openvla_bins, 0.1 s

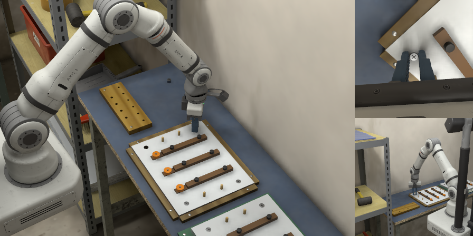R 58 27 1928, -1 74 67, -13 66 -74, 15. Base. Camera 1344, 0 -74 -67

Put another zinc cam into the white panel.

128 128 128 128 128 128 59 128 128 128
